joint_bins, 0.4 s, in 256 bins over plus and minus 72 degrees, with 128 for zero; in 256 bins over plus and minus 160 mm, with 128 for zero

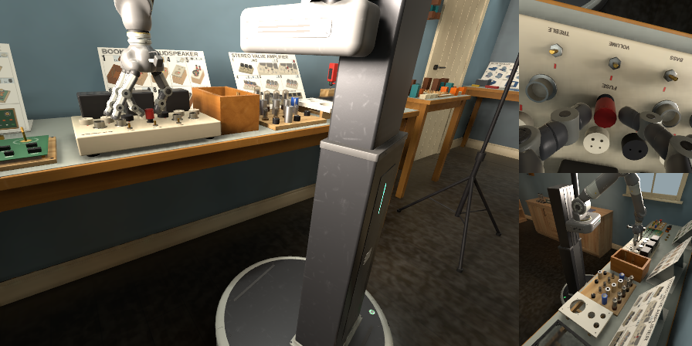R joints -1 44 28 116 -50 35 -33, 492 201 921, 0 0 -100, 11 99 0, 29, tips 0 -28 175, 30 105 172, 0 25 177, -30 105 172. Torso joints 886. Base. Camera -289 625 1086, 57 -71 -41, -77 -64 4

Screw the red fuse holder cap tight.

136 131 138 128 115 133 85 50 128 128 128 128 136 122 128 129 129 128 137 120 127 128 128 128
